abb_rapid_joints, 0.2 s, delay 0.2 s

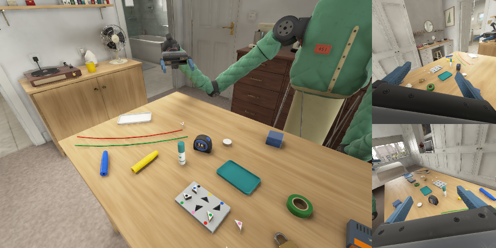R joints 20 40 18 109 -83 76 -38, 741 -474 275, 59 78 -23, 80 -60 3, 110. L joints 23 -2 16 141 52 -90 139, 640 200 318, 76 -65 -7, -62 -69 -37, 110. Torso joints 591. Camera 1304 54 498, -63 -55 -55, -65 76 -3
T_ROB_R: MoveAbsJ [20.1,40.0,17.8,108.6,-83.5,76.2,-37.9], vmax, fine, tool0;
T_ROB_R: g_MoveTo 110.0;
T_ROB_L: MoveAbsJ [22.6,-2.3,15.7,141.4,52.2,-89.7,139.4], vmax, fine, tool0;
T_ROB_L: g_MoveTo 110.0;
Set_torso [591.3];

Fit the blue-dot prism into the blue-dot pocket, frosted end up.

T_ROB_R: MoveAbsJ [29.4,43.2,0.7,107.0,-97.8,78.7,-28.0], vmax, fine, tool0;
T_ROB_R: g_MoveTo 103.0;
T_ROB_L: MoveAbsJ [22.5,-2.3,15.7,141.5,52.3,-89.7,139.4], vmax, fine, tool0;
